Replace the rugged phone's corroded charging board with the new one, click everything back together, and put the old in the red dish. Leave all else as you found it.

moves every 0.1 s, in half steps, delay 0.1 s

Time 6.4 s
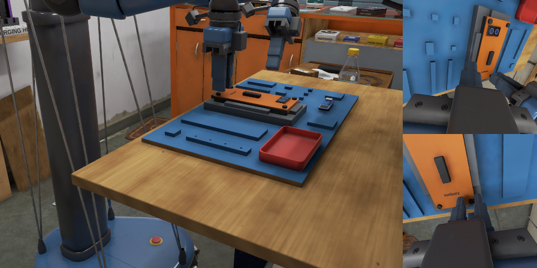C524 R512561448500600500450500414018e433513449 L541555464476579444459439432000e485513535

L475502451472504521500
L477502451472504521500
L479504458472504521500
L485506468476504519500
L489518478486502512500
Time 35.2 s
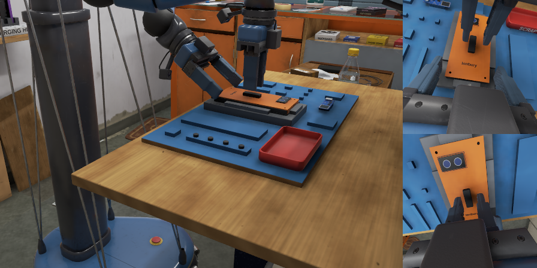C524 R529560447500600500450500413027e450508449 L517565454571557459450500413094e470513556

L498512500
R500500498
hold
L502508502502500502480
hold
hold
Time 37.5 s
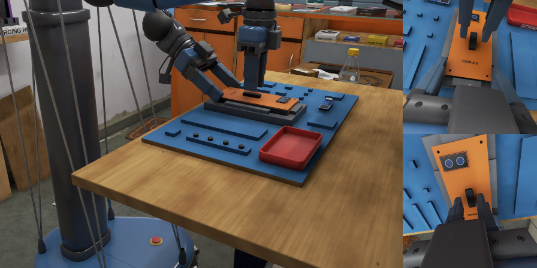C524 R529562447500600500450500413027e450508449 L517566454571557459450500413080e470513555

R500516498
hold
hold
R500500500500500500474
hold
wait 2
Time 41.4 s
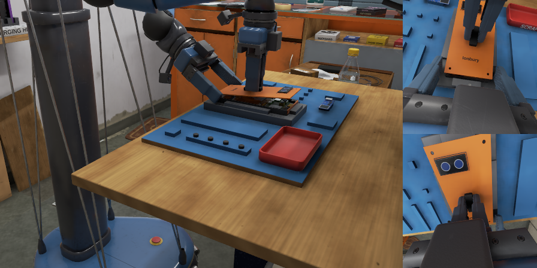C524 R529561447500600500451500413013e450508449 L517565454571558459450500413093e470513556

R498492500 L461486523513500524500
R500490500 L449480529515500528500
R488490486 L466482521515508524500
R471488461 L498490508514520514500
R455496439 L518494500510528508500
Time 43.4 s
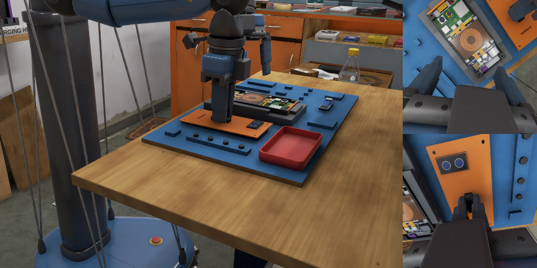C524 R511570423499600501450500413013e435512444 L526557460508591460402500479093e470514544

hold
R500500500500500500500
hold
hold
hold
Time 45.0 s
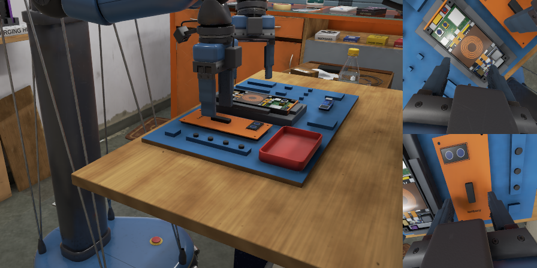C524 R507564427511599493450500413076e420514449 L530558454501596471400501501057e480513532

R477474537483500470500 L508502482516528498500
R495484536483500470500 L504504484516528498500
R511494536483500470500 L502506486516526496500
R523498539483500468500 L500508486516526494500
R529500541483498468500 L496508486514528494500
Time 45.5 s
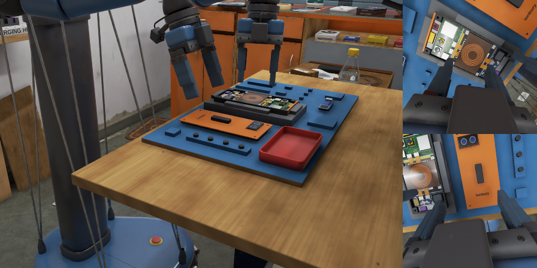C524 R505559437539589477450499414094e402513449 L531559450497599486404501527057e486510521

R529502543483498468500 L492506490514528494500
R531500545483500468500 L492506492514526494500
R529500545483500468500 L492506494514522496500
R529500541483498468500 L494502494508514498500
R525502537485498470500
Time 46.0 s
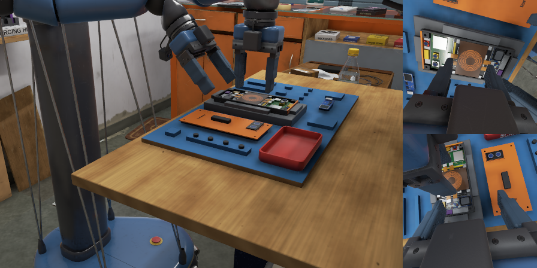C524 R514559449563568463450499413094e402513444 L529561447500600500413500549057e488508515

R517516526490498480500 L500500500
R510532516 L500500500500500500500
R504534508500500498500
R500526502
R498514500
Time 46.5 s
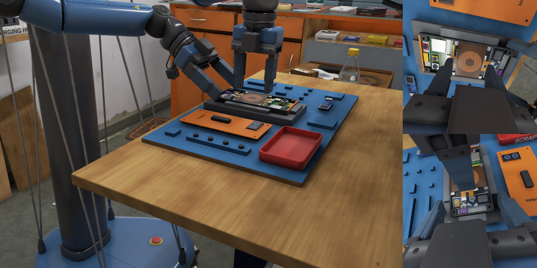C524 R517565454571557459451500413094e405513444 L529561447500600500414500550057e488508515

hold
R498508498500500502478
L502500500
hold
hold
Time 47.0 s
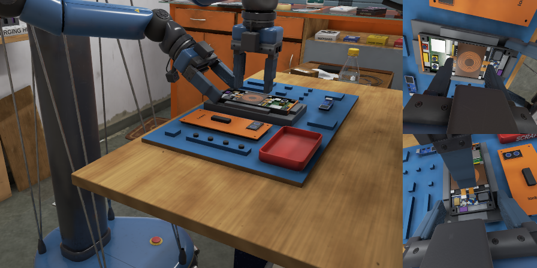C524 R517566454572556459451500413081e405513444 L529561447500600500414500550057e488508515

hold
hold
hold
R498508498502500502490
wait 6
L502512500
L502524500500498500500
L500522500
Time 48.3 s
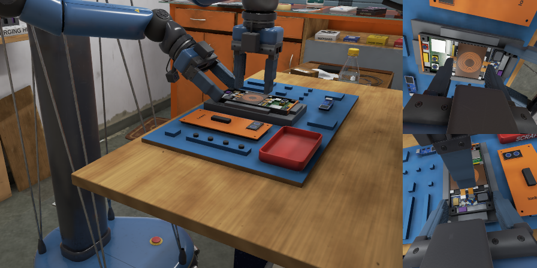C524 R517566454572556459451500413080e405513444 L529563447500600500413500550057e488508515

L500516500
L500512500
L500510500
hold
hold
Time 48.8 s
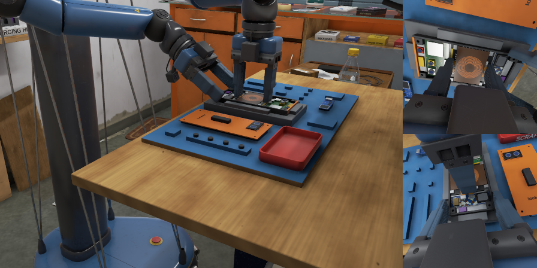C524 R517566454572556459451500413080e405513444 L529566447500600500413500549057e488508515

hold
L500506500502500500481
hold
L500506500500500502500
hold
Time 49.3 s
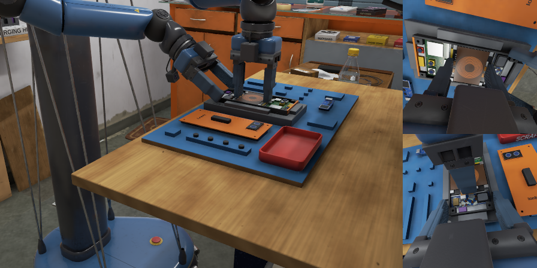C524 R517566454572556459451500413080e405513444 L529566447501600500413501549051e487508515

hold
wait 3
L502496500
L504486502
L516472516
L527462537
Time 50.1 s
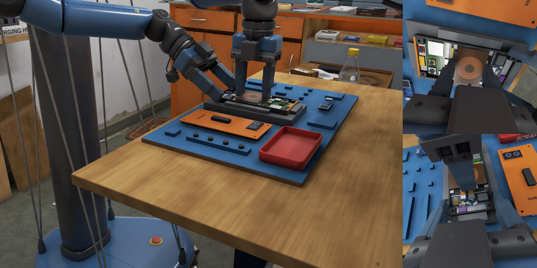C524 R517566454572556459451500413080e405513444 L530564448500600500413500549050e488508516

L537474565
L536494587
L518510598
L498518600502502500500
L482524586
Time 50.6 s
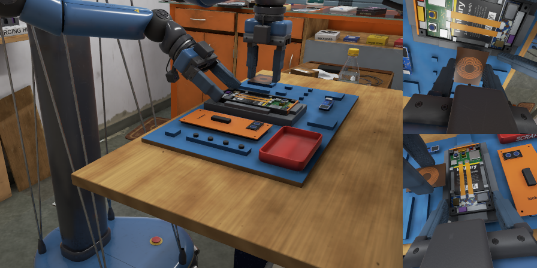C524 R517566454572556459451500413080e405513444 L537561469500600500413500550050e483512530

L475528565
L481534540
L494536518
L500528504
L500516500
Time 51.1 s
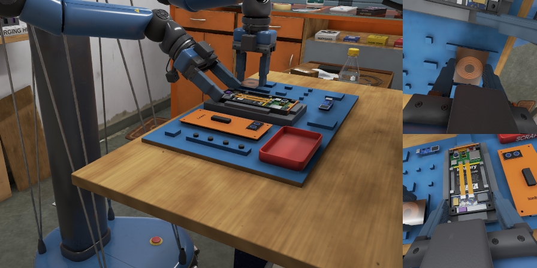C524 R517566454572556459451500413080e405513444 L533569482500600500413500550050e476514537

hold
L500502500
hold
hold
L502500500500500500510
L502500500500500500508
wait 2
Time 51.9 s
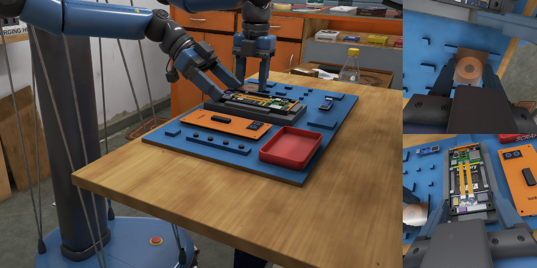C524 R517566454572556459451500413080e405513444 L533571482500600500413500550050e476514538

hold
hold
L500498498
L500492498
L502482496500500500536
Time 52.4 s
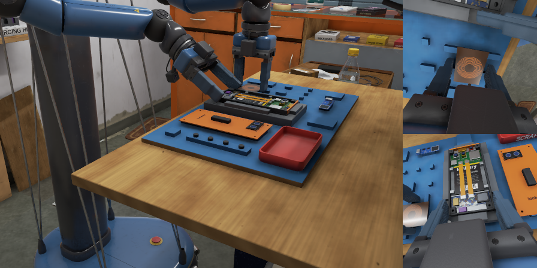C524 R517566454572556459451500413080e405513444 L533570482500600500413500550058e476514538

L516468484
L531456465
L535456441
L532464421
L514476408
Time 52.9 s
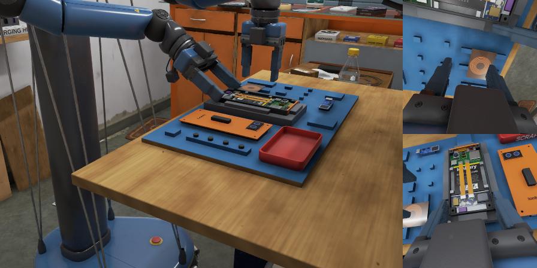C524 R517566454572556459451500413080e405513444 L539561472500600500413500550078e485511527

L496486406
L472496413
L456504429
L459514457502500506500
L470522481506498512500
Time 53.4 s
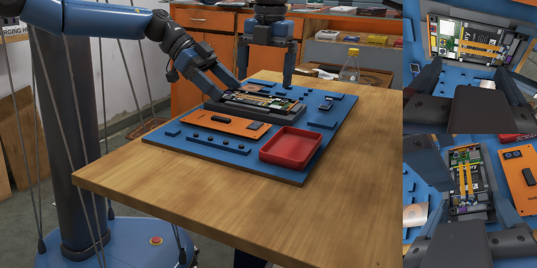C524 R517566454572556459451500413080e405513444 L533559450500600501413499550094e489508514

L486518494504498510500
hold
hold
L500498500
L500500500
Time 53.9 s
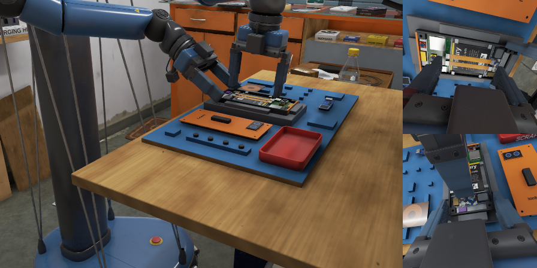C524 R517566454572556459451500413080e405513444 L530562448494600504413493549094e490507513

L500510500
L500518500
L502518500
L500516500
L498510500
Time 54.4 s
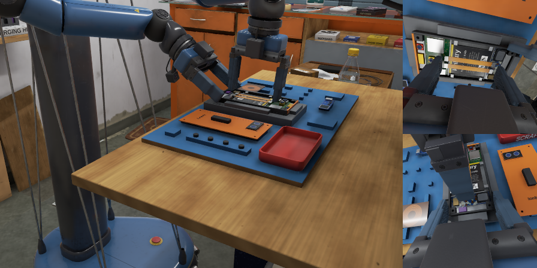C524 R517566454572556459451500413080e405513444 L530565448494600504413493549094e490507513

L494502502
L496500502498502498500
L498504502496502494500
L498506502496500492500
L500508502496500494500
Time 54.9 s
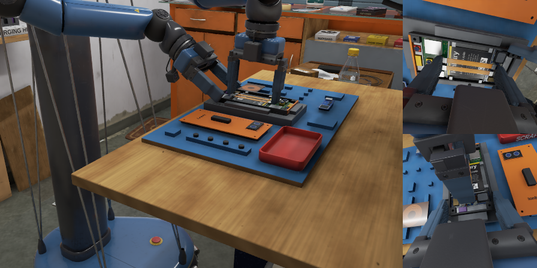C524 R517566454572556459451500413080e405513444 L529566448498600501413497550094e488508515

L500506502498500496500
hold
hold
L500502500502500502488
hold
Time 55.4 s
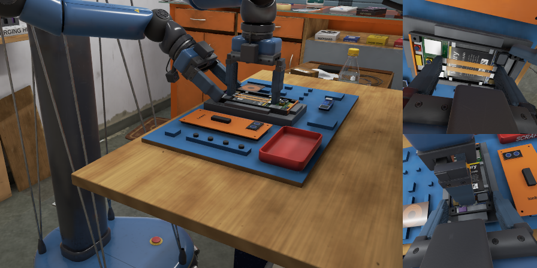C524 R517566454572556459451500413080e405513444 L529567448501600500413501550094e487509516

hold
hold
hold
hold
hold
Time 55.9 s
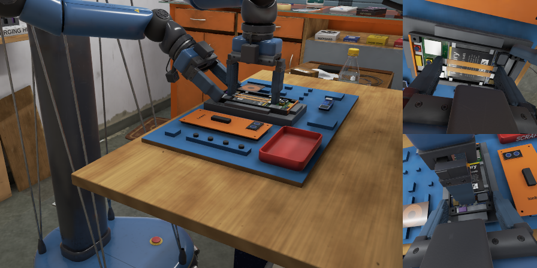C524 R517566454572556459451500413080e405513444 L530567448500600500413500550092e487508516

hold
L500498500500500502500
L500498500502500506500
L500496500504500508500
L500494500504500508500
L500496500502500504500
L500494500502500502500
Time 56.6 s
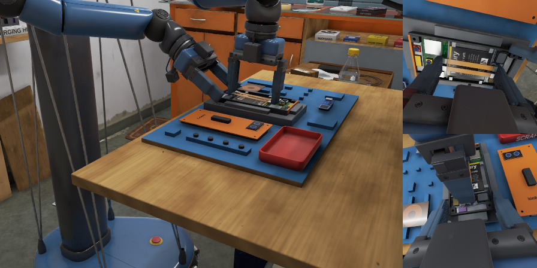C524 R517566454572556459451500413080e405513444 L529566449496600502413495550092e489508514

hold
hold
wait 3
R500500500500500500500
hold
hold
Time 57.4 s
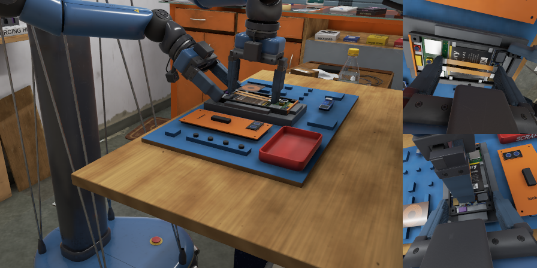C524 R517566454572556459451500413080e405513444 L530566448496600503413495550092e489508514

hold
R500500500500500500515 L500490500
L502478502
L516466510
L529462523
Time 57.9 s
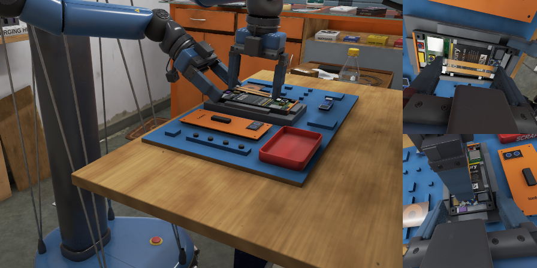C524 R517566454572556459451500413094e405513444 L531561449496600503413495550092e490507514

L541474547
R498498500500500502500 L548492573
R486492508506502510500 L542504589
R474482513510502518500 L530510595500500498500
R470472507512494520500 L516514596498500496500
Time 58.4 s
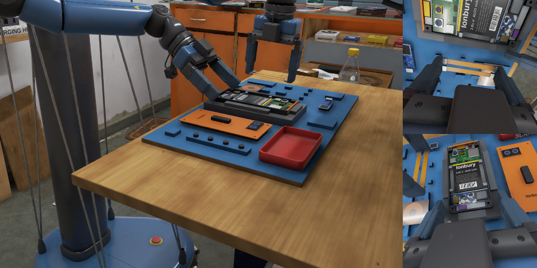C524 R514564456567563461450500413094e404513443 L542559469496600502413495550092e489510524

R472468499510486520460 L506516596498500496500
R484474494508480518460 L500518596500500496500
R494486492504476516460 L500520592500500496500
R502494492502474514460 L500522576500500496500
R506496492502472512460 L501524556500500496500
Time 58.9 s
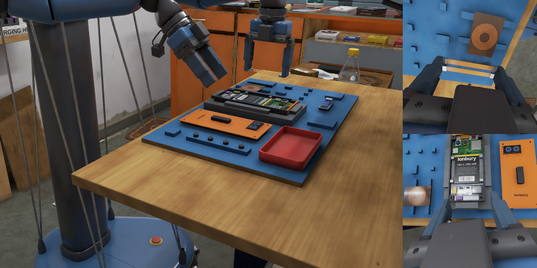C524 R510558454561576478468498405056e398512444 L543564494499600500413499550092e478514538

R508496490502470512468 L499530532
R508496488502470514500 L500532514
R508498486502470514500 L500524504
R508498486502470512500 L500516500
R506496488500470512500 L500508498
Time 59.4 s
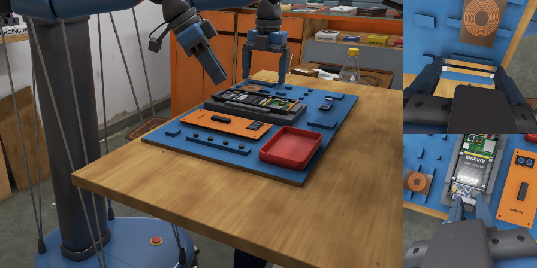C524 R513557451555583497497498400024e400513449 L543571499500600501413500550092e475514540

R504496488500470512500 L500502500500500500510
R506496488502470512500
R504496490502474512500
R504496494500484506500
hold
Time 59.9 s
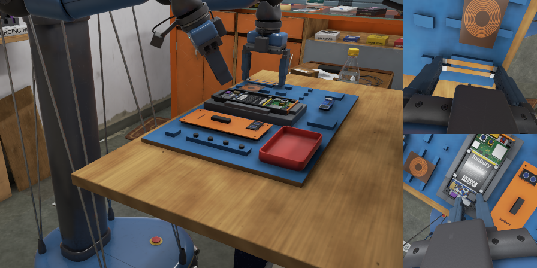C524 R514556448546588510521500402024e408514450 L543572499500600501413500550094e475514540

hold
R498500500
hold
hold
hold
R502504502496490506500 L500492498
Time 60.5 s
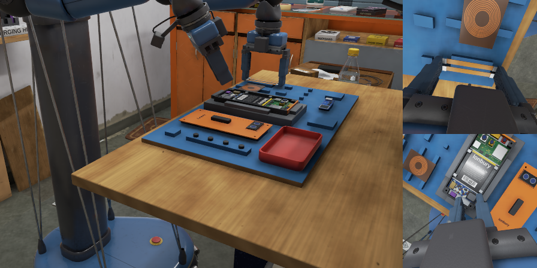C524 R514556448546588510521500402024e408514450 L543572499500600501413500550094e475514540

R502506504492480512500 L500480498500500500460
R504506504492474514500 L498460490500500500460
R504506504490472514500 L497446478498500500460
R504506502490472514500 L495456466492500504500
R502506502490472514500 L493476456486500510460
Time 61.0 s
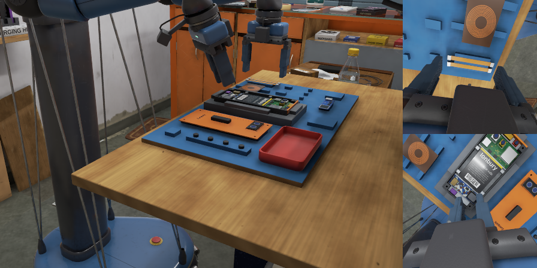C524 R515558449534593511541496409024e417514450 L543562495500600499413501550080e477514539

R502506502490472514500 L491490440478500513460
R504506504490474514500 L490496424472500515460
R504506502490474514500 L488498418470500517466
R504506502490472514500 L488498416470500519500
R504506502490472514500 L488496416468500517500
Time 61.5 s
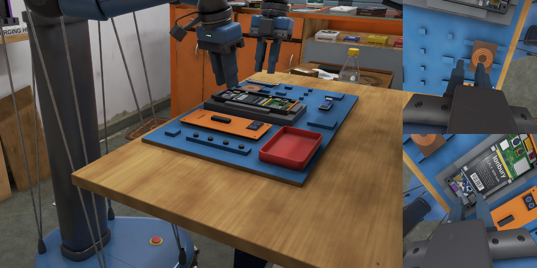C524 R516560450519598509564495424024e427514449 L539560476486596476413500550010e483513534

R502504502492472514500 L488496416468500517500
R502504502490472514500 L488496416468500517500
R504504502490472514500 L488494418468500517500
R504504500492474512500 L490494426470498517500
R504504500492480510500 L493500440474498515500
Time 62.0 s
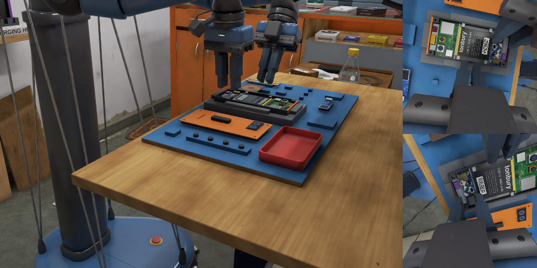C524 R517561450504600503583498444024e436512449 L536559453471582450413500550009e489511529

R502502500494488506500 L495516462484500508500
L496530482
L498530494498500500500
L500522498
L500512500
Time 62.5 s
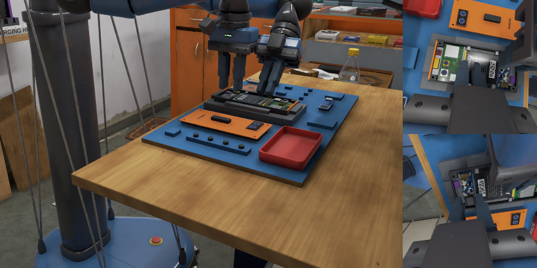C524 R517562450500600500587500451024e437512450 L535564446466574442414500550009e492510527

hold
hold
hold
hold
R502512500
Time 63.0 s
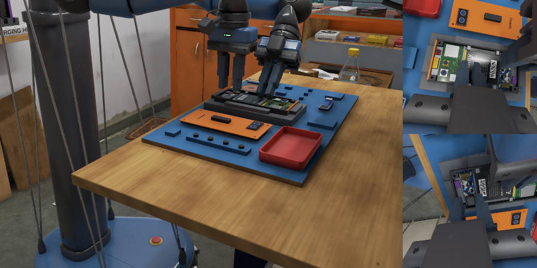C524 R517562450500600500587500451024e437512450 L535564446466574442413500550009e492510527

R502524502502502502500
R502524502
R502516500500500500500
R502508498
hold
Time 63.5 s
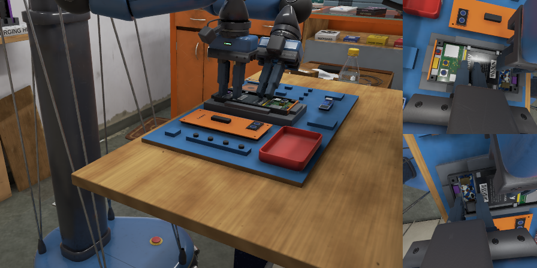C524 R517566451500600500587500450023e438512450 L535564446466574442413500550009e492510527

R500502498500500500489
hold
hold
hold
hold
hold
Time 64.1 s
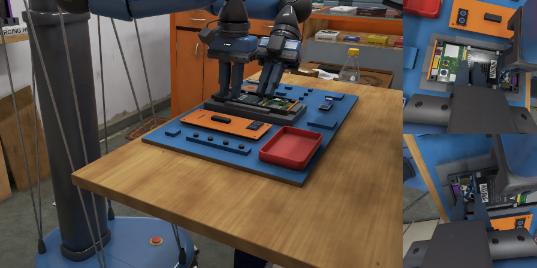C524 R517566451500600500587500450017e437512450 L535564446466574442413500550009e492510527

R500502500500500500493
hold
R500502500500500500504
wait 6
R500498500
R502496500
R502492500
R502490500
hold
hold
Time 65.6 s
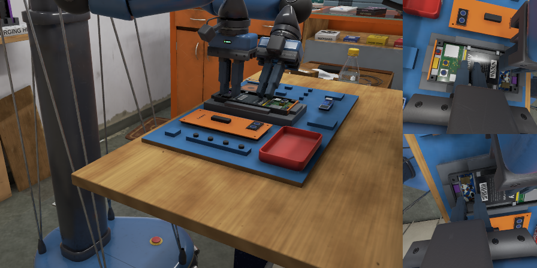C524 R517565451500600500587500450017e437512450 L535564446466574442413500550009e492510527

hold
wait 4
R502492498 L500498502
R500482496 L500488502
R490474480 L500482500
R477472459 L496480502502500498511
